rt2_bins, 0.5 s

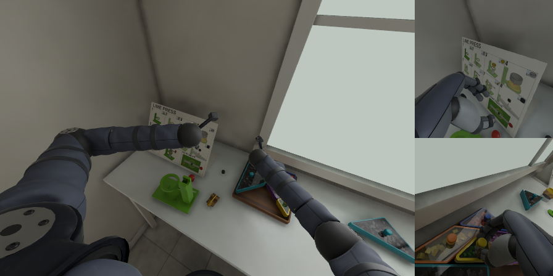R 643 -88 943, 26 5 -96, 30 -95 3, 12, tips 15 33 124, 24 60 125, 7 60 125, -10 43 56, -22 41 51. L 527 266 1119, 30 -11 -95, -49 -87 -5, 34, tips 15 -22 125, 24 -71 126, 6 -71 125, -10 -40 66, -22 -39 60. Base. Camera 126 32 1595, 66 28 -70, 39 -92 0

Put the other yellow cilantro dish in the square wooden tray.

0 128 128 113 128 128 128 254 127 125 129 128 129 129 128 130 129 128 128 128 128 128 128 128 128 128 128 128 128 163 128 128 128 128 128 128 128 128 128 128 128 128 128 128 128 128 128 128
